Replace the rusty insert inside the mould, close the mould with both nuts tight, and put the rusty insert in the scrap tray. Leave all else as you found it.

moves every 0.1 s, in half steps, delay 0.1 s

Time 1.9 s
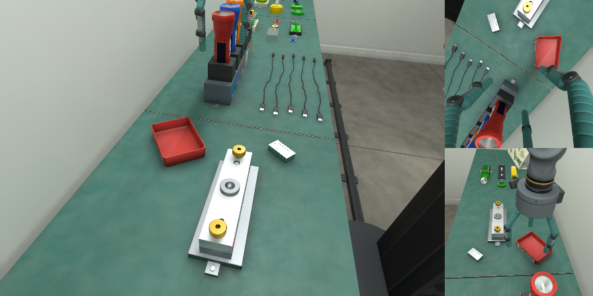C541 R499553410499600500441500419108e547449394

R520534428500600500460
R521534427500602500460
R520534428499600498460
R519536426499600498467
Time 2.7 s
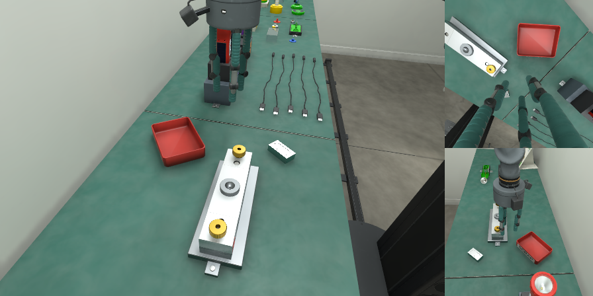C541 R508569379500600500415500553048e543449371

R520538428500602500500
R518538428499600498500
R518536437499590498500
R514534449502574499500
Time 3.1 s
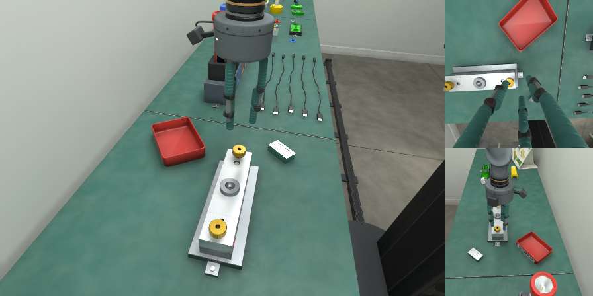C541 R512577364500600499472501596048e541453360

R510526467502548499500
R505516484500520500500
R499508498
hold
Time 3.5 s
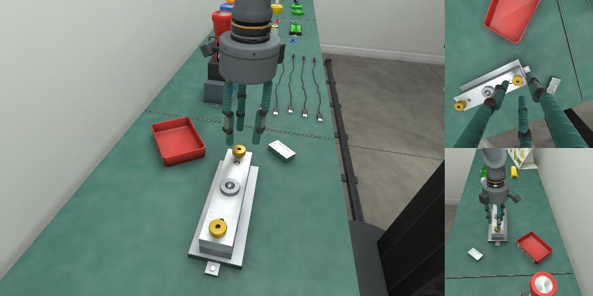C541 R513582359500600500493500600048e540456356

hold
hold
R497526499500500500494
R493550498
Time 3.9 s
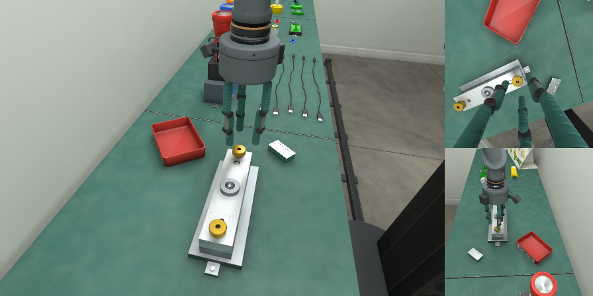C541 R513584359500600500493500600048e539457356

R493552498500498500500
R497536499
R502518499
hold
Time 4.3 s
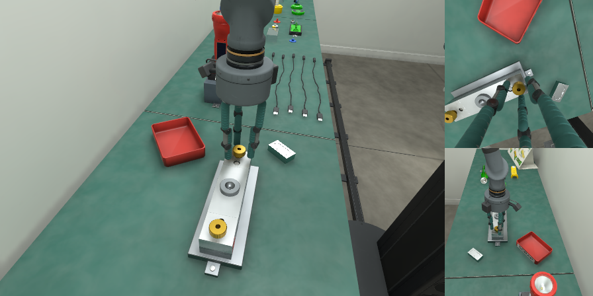C541 R512592359500600500492500600042e535464356

R500500500
R498500501500500500478
hold
hold
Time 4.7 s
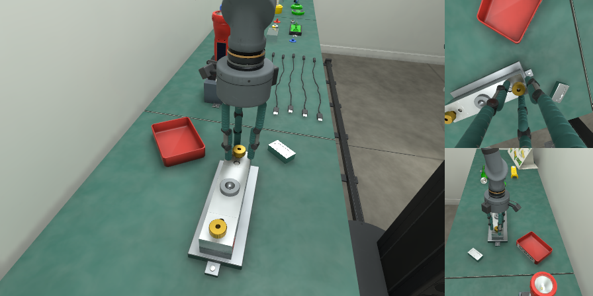C541 R512592359500600500492500600037e535464357

hold
hold
hold
hold
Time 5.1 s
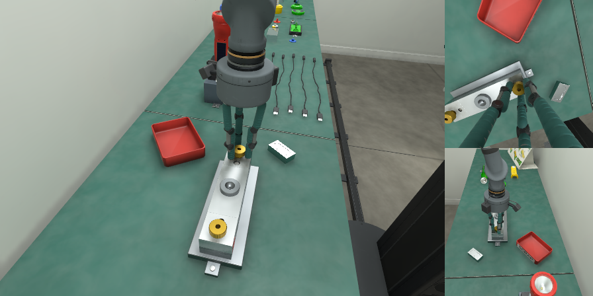C541 R512592358500600500492500600028e535464356

hold
hold
hold
R499500503500456500500
R499498503500410500500
